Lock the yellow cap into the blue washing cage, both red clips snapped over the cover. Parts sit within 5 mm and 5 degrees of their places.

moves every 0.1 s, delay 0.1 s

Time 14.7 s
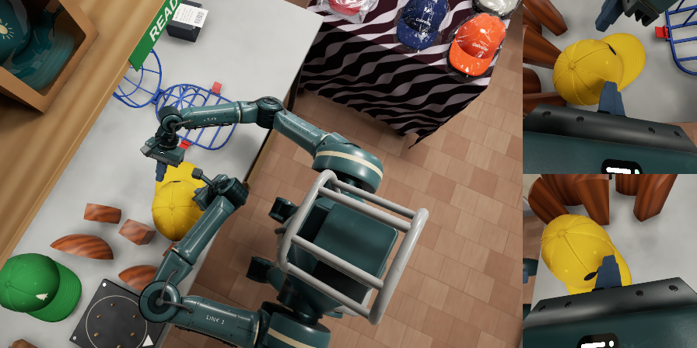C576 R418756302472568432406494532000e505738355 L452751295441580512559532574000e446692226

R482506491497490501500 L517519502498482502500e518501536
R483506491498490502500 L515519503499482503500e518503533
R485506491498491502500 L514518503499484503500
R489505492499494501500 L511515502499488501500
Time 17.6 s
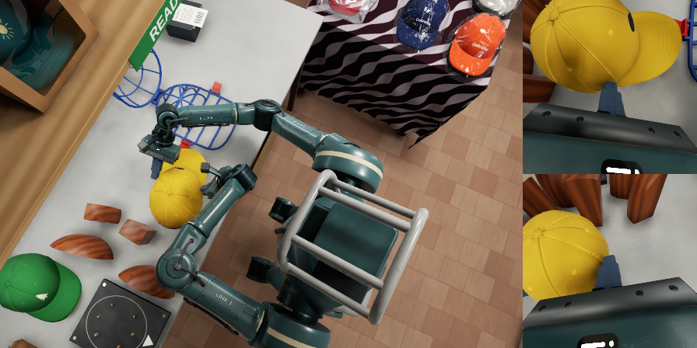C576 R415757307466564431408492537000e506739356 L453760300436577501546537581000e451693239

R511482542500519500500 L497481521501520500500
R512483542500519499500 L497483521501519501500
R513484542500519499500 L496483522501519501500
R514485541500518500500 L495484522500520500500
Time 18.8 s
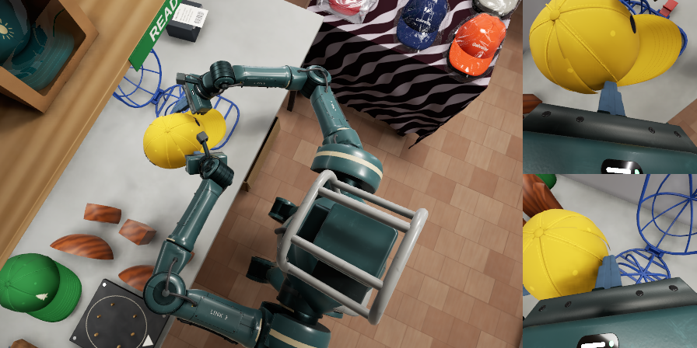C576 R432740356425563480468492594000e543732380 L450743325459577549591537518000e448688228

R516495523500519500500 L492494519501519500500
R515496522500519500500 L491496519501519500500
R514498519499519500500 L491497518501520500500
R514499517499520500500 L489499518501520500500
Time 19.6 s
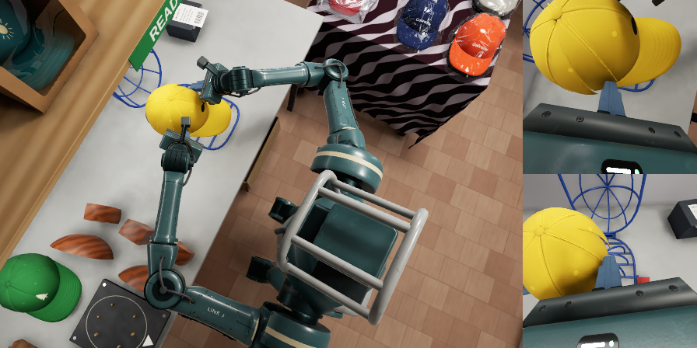C576 R444738374426563521521492597000e554728382 L442740340491577563588537469000e446699230

R508519515499518500500 L489518524501518500500
R507527514500516500500 L491526524500517500500
R505531511500513500500 L494531519500513500500
R504531506500509500500 L497531513500509500500
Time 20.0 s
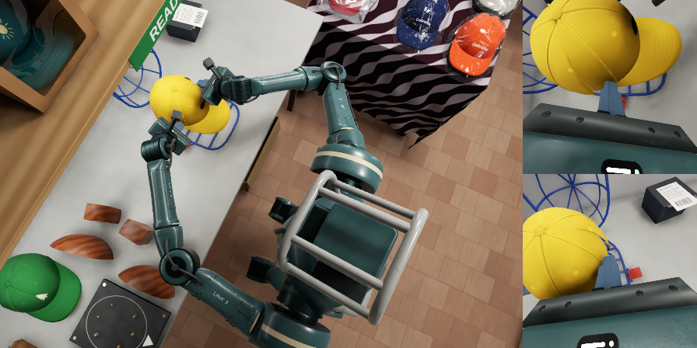C576 R449746382436564542549492587000e553731381 L435747350509577563574537444000e452709244

R502521502 L499521506500505500500
L502509503
hold
R499500499
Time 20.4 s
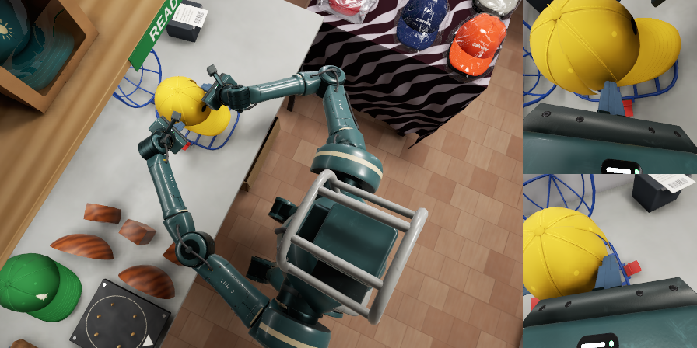C576 R450755383439564547556492582000e554734381 L434756354515577562569537438000e459714251

hold
R499503500 L501503501
R499506500 L501506501
R499511501 L502511502
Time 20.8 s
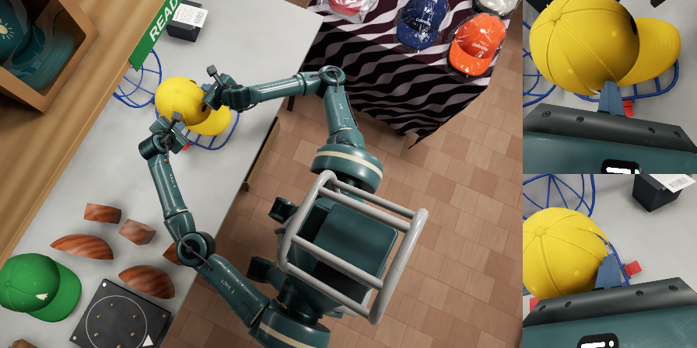C576 R450755383439564547556492582000e554734381 L434757354515577562569537438000e459715252

R499516501 L501516502
R500518501 L501518501
R500517501 L501517501
R500514502 L501514500
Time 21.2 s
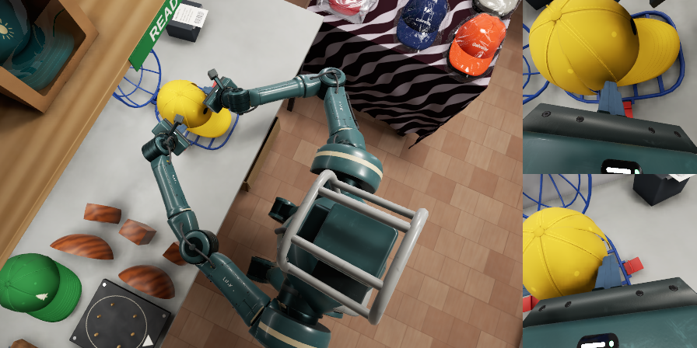C576 R450762384439564547556492583000e555736380 L434764354515577562569537438000e460718253

R500510503 L499510499
L498506497
R501500502 L498501498
R500499502 L498500499
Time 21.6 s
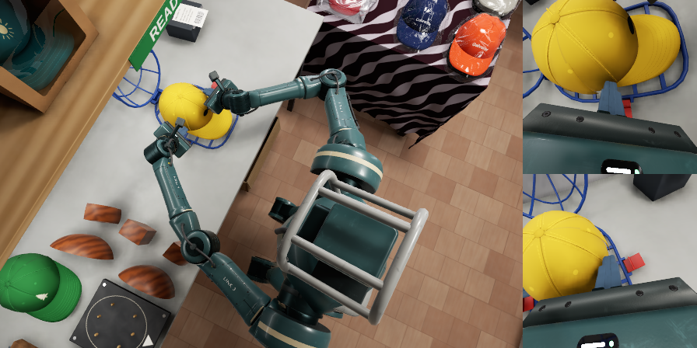C576 R450766385439564547556493583000e556737380 L434767354515577562569537438000e461720253

R499500503 L497500500
R502499505 L496500495
R507498507 L494499489
R508497508 L493498487
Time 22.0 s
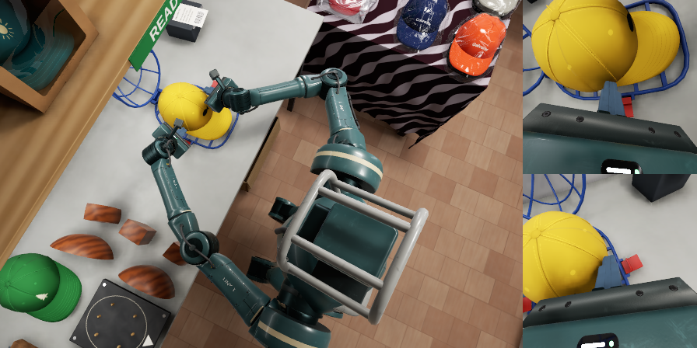C576 R450765387439564547556493583000e556737380 L432767352515577562569537438000e460720252

R506497506 L495498490
R504498503 L498499495
hold
R500500500
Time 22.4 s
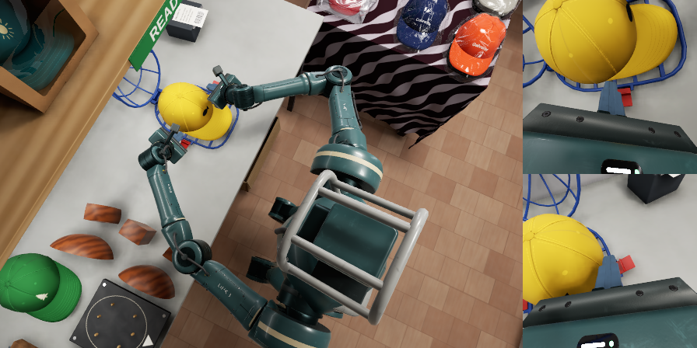C576 R453764389439564547556493583000e559734381 L431766349515577562569537438000e456720247

hold
R500500500500500500540 L500500499
R501494501501499500540 L499500498501498499500
R503485502502497500540 L498500497501495498500
R504471504504495499540 L495500495502490496500
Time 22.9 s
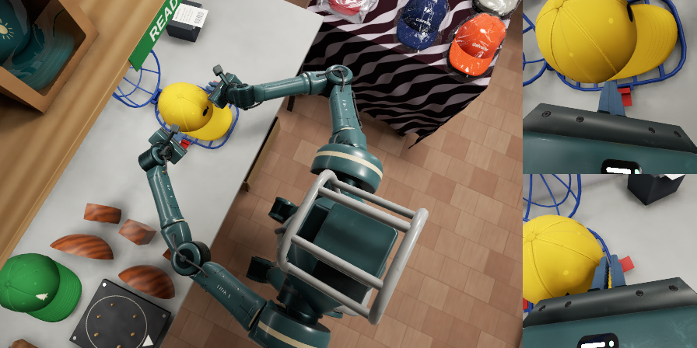C576 R453762389439564547555492583011e560734381 L430766348514576563571537440000e455721246

R505459506506493499540 L494499494503486495500
R497454505508491498540 L494499491504484493500
R485458502508490498540 L496498490505483493500
R470463499508490498540 L497499489505482493500
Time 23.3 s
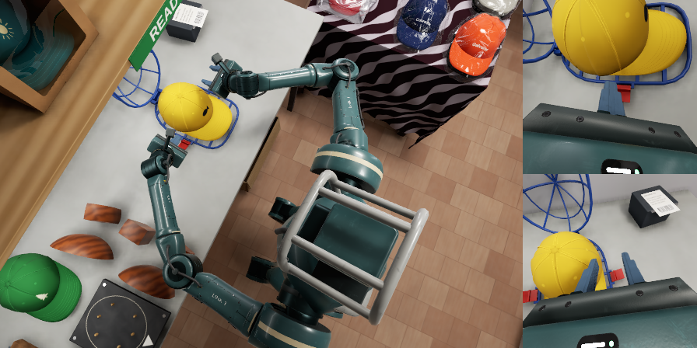C576 R453745391434560546545482588047e562728382 L428766345506572569584533458000e450721238

R459468495508491498533 L499499489504483493500
R454471494508491498500 L500499490504483492500
R451471494508490498500e451495492 L500499490504482492500
R451471494508490498500 L500498489504482493500
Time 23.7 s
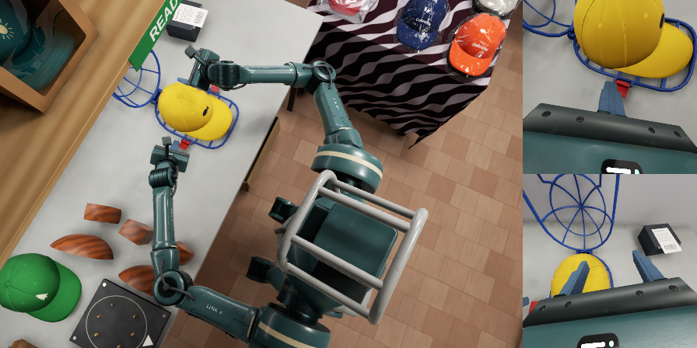C576 R435731389430556543531470590083e545729381 L428765340495567574595525484000e445720227

R452471493508491499500 L500499488504482493500
R452472494508491499500 L500499489504482492500
R453471495508490499500 L501500489504482492500
R455468499508490499500 L500499489503483493500
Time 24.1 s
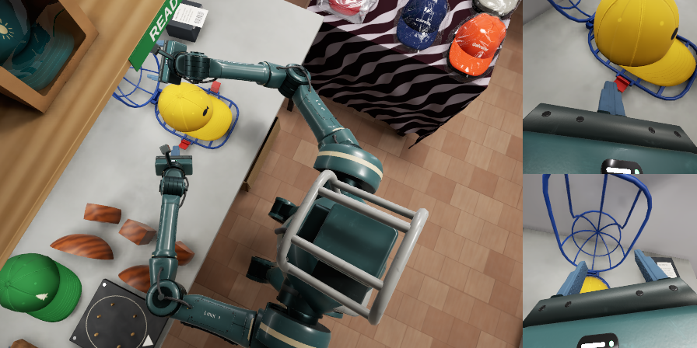C576 R414719386425553540517458589085e524724375 L428765336482564575598515511000e442716221

R460465503508491499500 L500499490503485494500
R470469506507493499500 L500500494503489496500
R481477507505494499500 L500500497502494498500
R491487506 Le500499500
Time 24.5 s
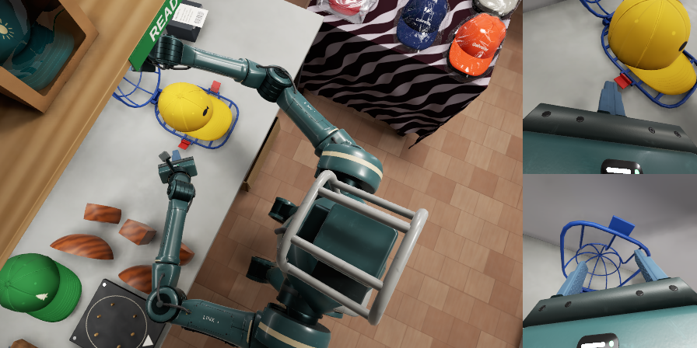C576 R398705387422551536506448585085e509713367 L428765332472562573595507530000e442719217

R497495503 L499500499500499499500
hold
L500501500
hold
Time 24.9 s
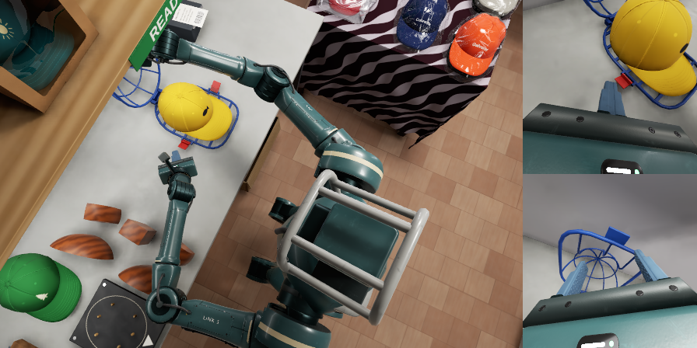C576 R397703388421550535504447585085e507709366 L427765332472562573595506531000e442719217

hold
hold
R500501500 L501500500
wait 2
R491498504
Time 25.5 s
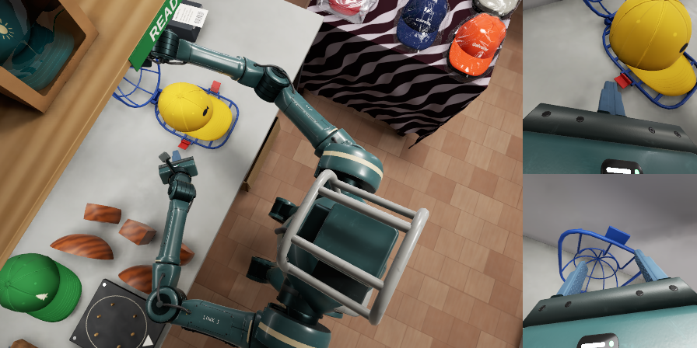C576 R397703388421550535504447585085e507710366 L428765332472562573595506531000e442719217

R481497508
R476500510
R474505511
R478508509500500501500
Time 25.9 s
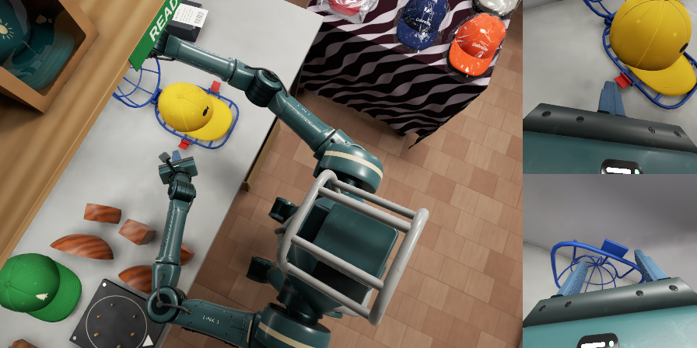C576 R388703392421550535504447585085e501705360 L428765332472562573595506531000e442719217

R489509504499500501500
R502507499497500501500
R515502494496501501500
R525498489496501501500
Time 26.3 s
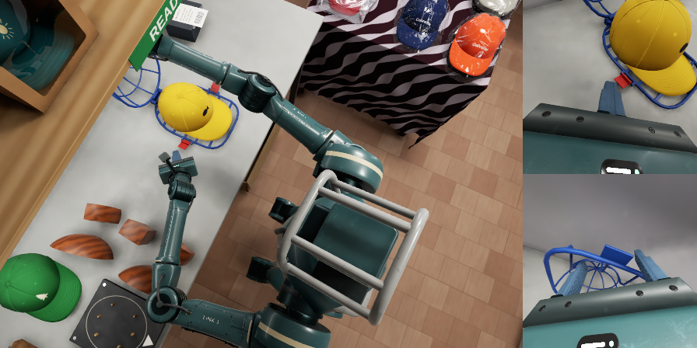C576 R386706393421551534505450586085e497703354 L428765332472562573595506531000e442719217

R530498486496501501500
R536501483495501500500
R542504480494501500500
R544509479493501500500
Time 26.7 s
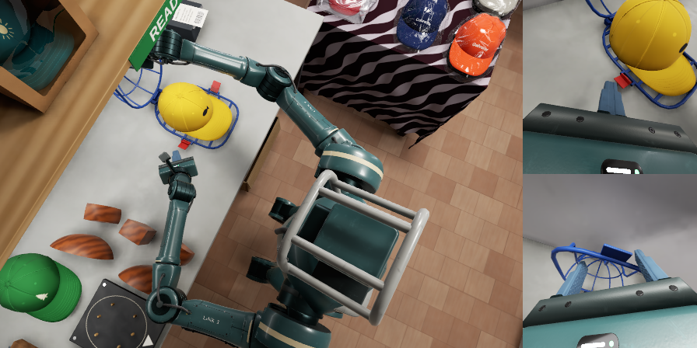C576 R398704387420551532507454589085e509711367 L428765332472562573595506531000e442719217

R544512479493500500500
R543515479494499499500
R542516480496499499500
R542520480497499498500
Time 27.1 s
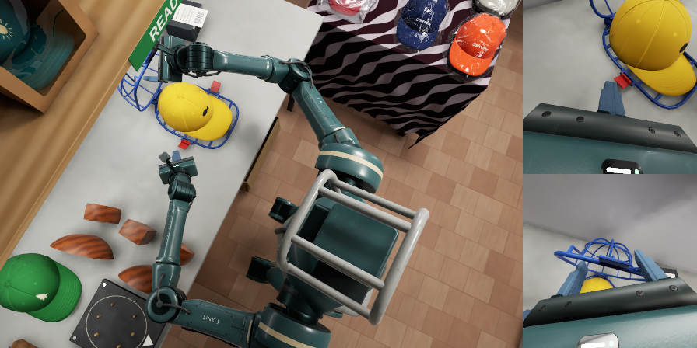C576 R420709377420553527507462592085e524718376 L428765332472562573595506531000e442719217

R541522480497498498500
R539526481497498498500
R537528482498498498500
R534532483498497499500
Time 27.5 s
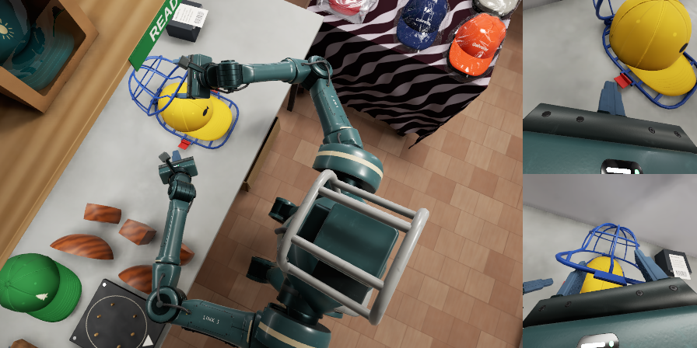C576 R437719369421556524504466594085e540723381 L428765332472562573595506531000e442719217

R533534484498498499500
R531537485498498498500
R528539486498498498500
R526541488498498498500
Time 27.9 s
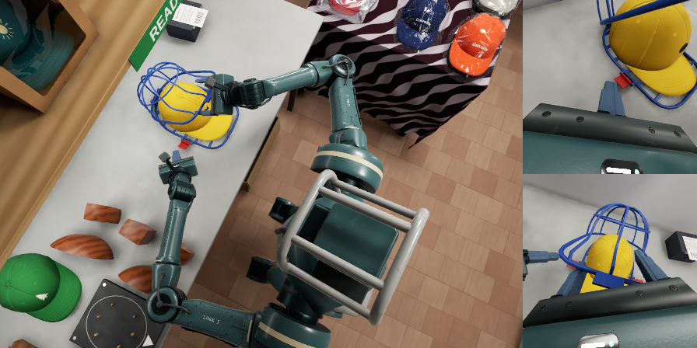C576 R450732363421558520500468595085e558724383 L428765332472562573595506531000e442719217

R524542489498498499500
R522544490498498499500
R521544491498498498500
R518542494498498498500
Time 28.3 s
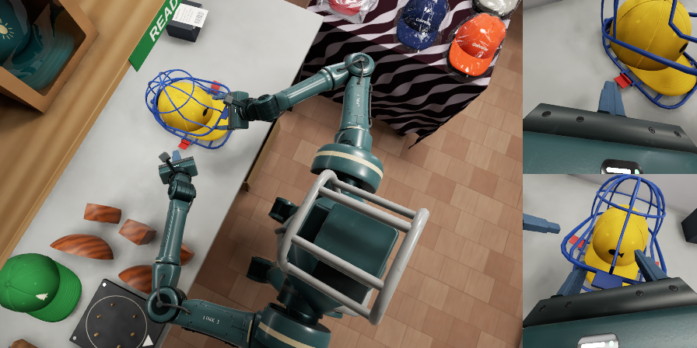C576 R462753357421560515497472596085e572721383 L428765332472562573595506531000e442719217

R514538496498498498500
R512532498498498498500
R510523499498499499500
R512509497499499499500
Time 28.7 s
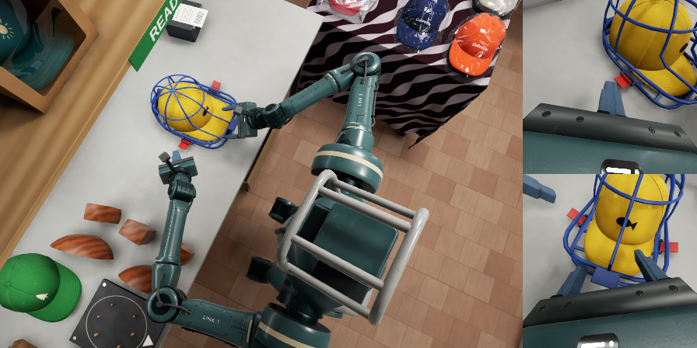C576 R468768355423563511493475597085e577718382 L428765332472562573595506531000e442719217

R513494498
R510482507500500500500
R505479516
R502486521
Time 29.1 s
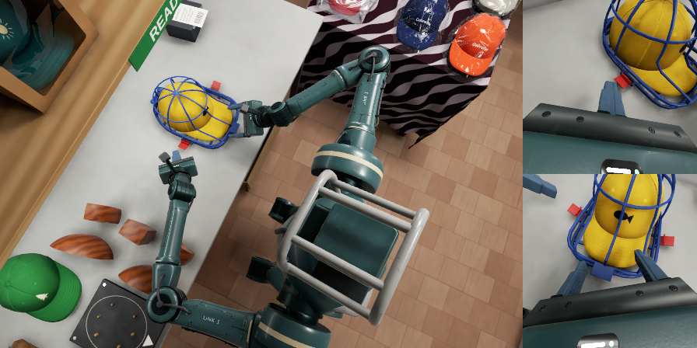C576 R473764357423563510493476597085e581711381 L428765332472562573595506531000e442719217

R502495521
R502498513
R501500505
hold
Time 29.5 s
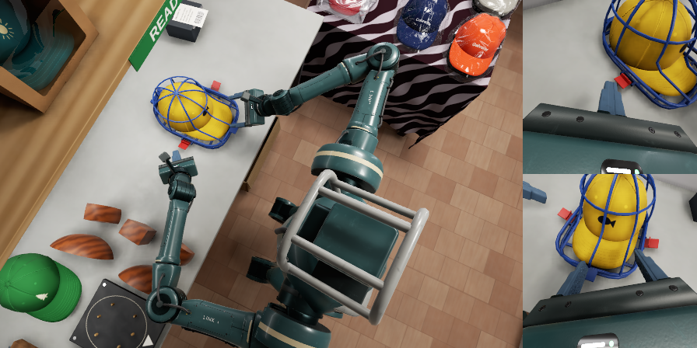C576 R474762363423563510493476597085e585704380 L428765332472562573595506531000e442719217

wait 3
R500500499
hold
hold
R500501500
R501505500500499500500
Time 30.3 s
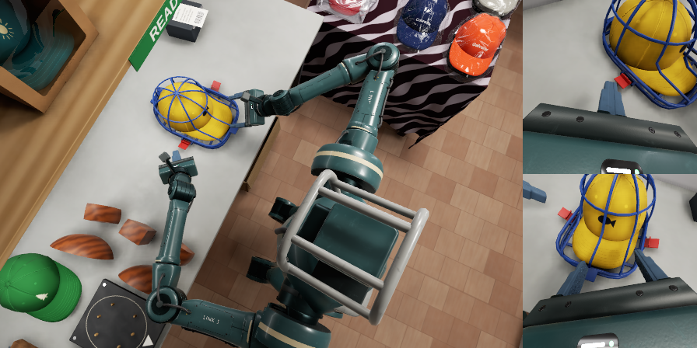C576 R474762363423563510493476597085e585704380 L428765332472562573595506531000e442719217

R502511500500498500500
R502515501500498500500
R501516501
R500516501
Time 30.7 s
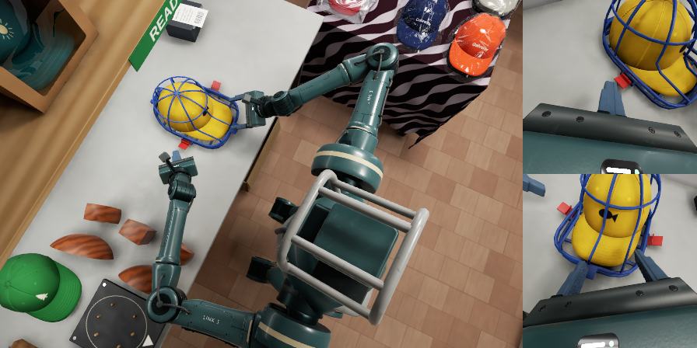C576 R474766363423563508491476597084e584705380 L428765332472562573595506531000e442719217

R501519501
R501520502
R500501501500500500500
R498499500
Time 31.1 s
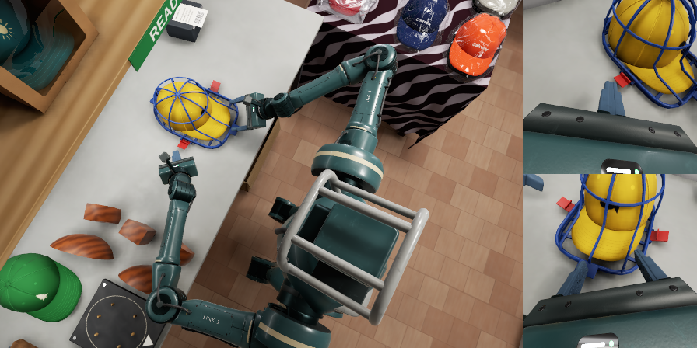C576 R474770363422562507490478597084e584706380 L428765332472562573595506531000e442719217

hold
hold
hold
R500501501
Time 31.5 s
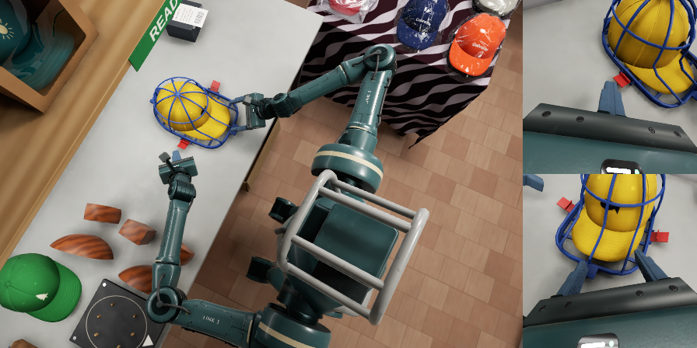C576 R474769363422562507490477597085e584707380 L428765332472562573595506531000e442719217

R500503501
R500506501
R501510502501500499500
R502515503502500497500
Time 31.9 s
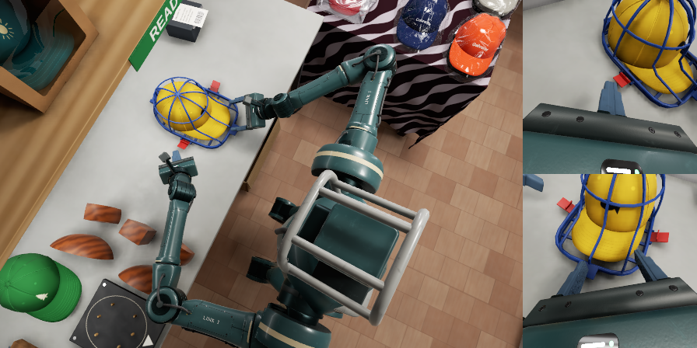C576 R474770363421561506490477597084e584707380 L428764332472562573595506531000e442719217

R503518503
R503520503
R503520504
hold
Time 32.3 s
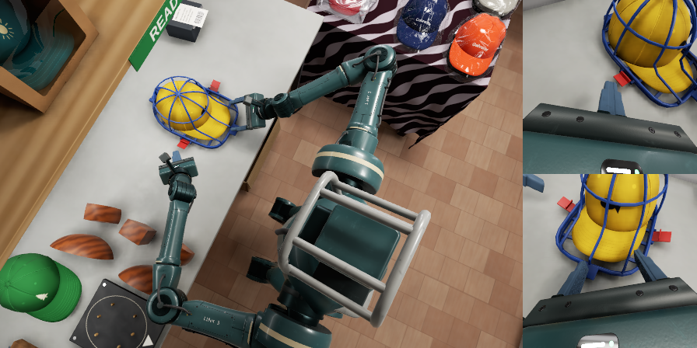C576 R474770363420560505490478597083e584707380 L428764331472562573595506531000e442719217

hold
hold
hold
hold
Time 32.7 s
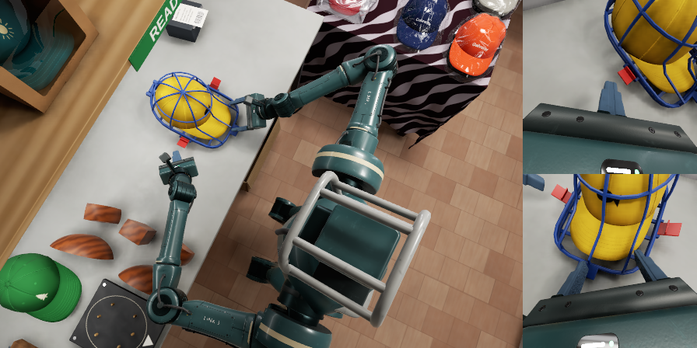C576 R474771363421561504489479597084e584707380 L428764331472562573595506531000e442719217

hold
hold
R500516505
hold
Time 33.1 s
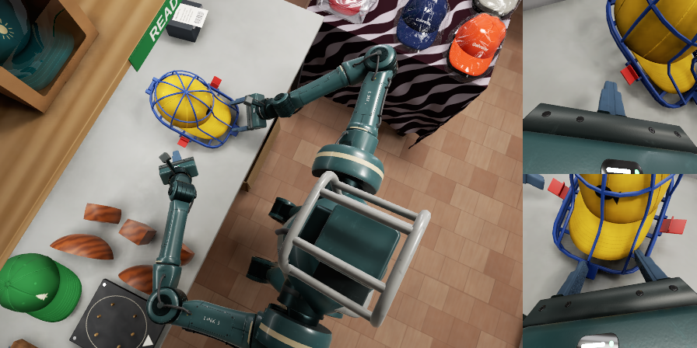C576 R474771363421561504489479597084e584707380 L428764331472562573595506531000e442719217

hold
hold
hold
hold
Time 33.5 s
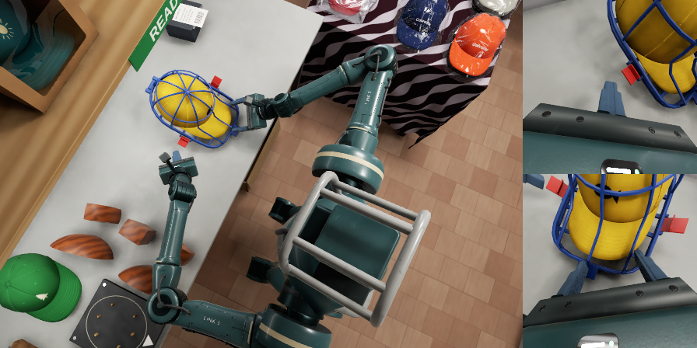C576 R474771363421561504489479597084e584707380 L428764331472562573595506531000e442719217

hold
hold
hold
hold
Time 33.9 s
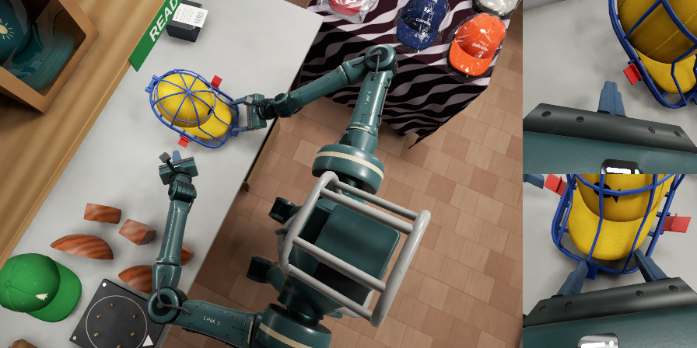C576 R474771363421561504489479597084e584707380 L428764331472562573595506531000e442719217

hold
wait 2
R499514506
R499513506
R499512506
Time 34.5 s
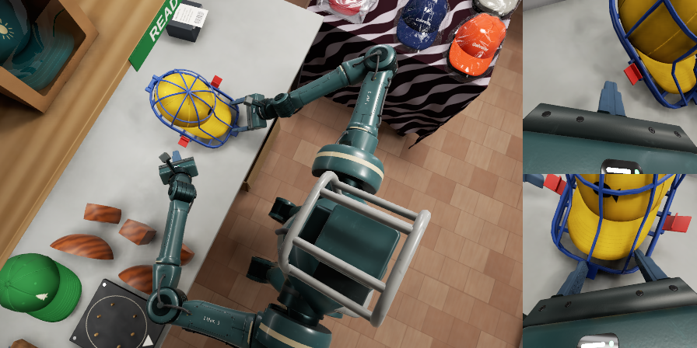C576 R474771363421562504489479597084e584707380 L428764331472562573595506531000e442719217

hold
R499511505
R500512505504502497500
R501512505
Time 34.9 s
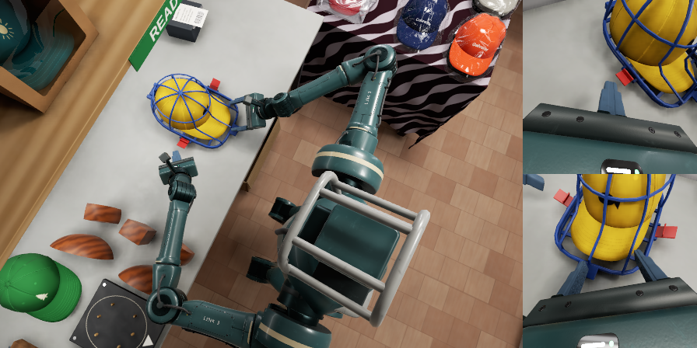C576 R474770363421561505489479597084e584707380 L428764331472562573595506531000e442719217

R502513504
R501512503
R501511503
hold
